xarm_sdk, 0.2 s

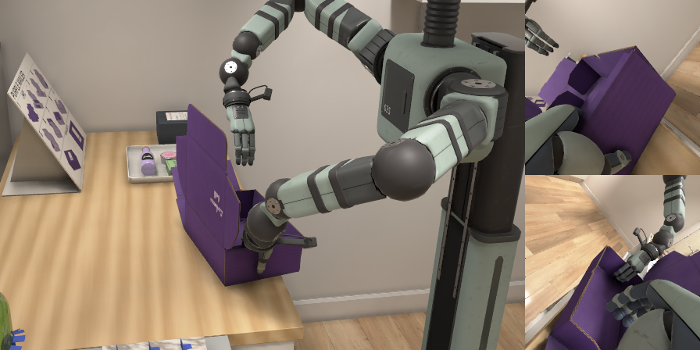R 408 -180 952, -1 5 -100, 2 100 5, 55, tips 12 5 104, 18 73 106, 3 73 105, -11 73 102. L 435 117 829, 0 -12 -99, 3 99 -12, 3, tips 14 -37 103, 17 -53 104, 3 -51 104, -10 -49 101. Base. Camera 701 1270 1530, -21 -90 -39, -98 21 3
right.set_servo_cartesian([408.0, -180.1, 952.1, 176.9, -0.6, 179.0])
right.set_gripper_position(580)
right.move_thumb(12.4, 5.3, 104.4)
right.move_index(17.9, 72.8, 105.6)
right.move_middle(3.0, 73.1, 105.1)
right.move_ring(-10.8, 73.2, 102.1)
left.set_servo_cartesian([434.9, 117.4, 829.1, -173.2, -0.1, 178.5])
left.set_gripper_position(31)
left.move_thumb(14.3, -36.6, 103.4)
left.move_index(17.2, -53.4, 104.3)
left.move_middle(3.0, -50.9, 104.0)
left.move_ring(-10.2, -48.8, 100.7)
base.move(0.0, 0.0, 0.0)

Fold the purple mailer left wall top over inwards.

right.set_servo_cartesian([408.2, -179.9, 952.0, 176.9, -0.6, 179.0])
right.set_gripper_position(585)
right.move_thumb(12.3, 5.7, 104.4)
right.move_index(17.8, 73.0, 105.5)
right.move_middle(3.0, 72.7, 105.1)
right.move_ring(-10.8, 73.4, 102.1)
left.set_servo_cartesian([434.0, 119.4, 828.4, -173.7, -0.3, 178.5])
left.set_gripper_position(0)
left.move_thumb(11.4, -60.6, 90.4)
left.move_index(16.9, -37.0, 98.1)
left.move_middle(3.8, -43.5, 100.5)
left.move_ring(-10.4, -46.8, 100.1)
base.move(0.1, 0.0, 0.0)
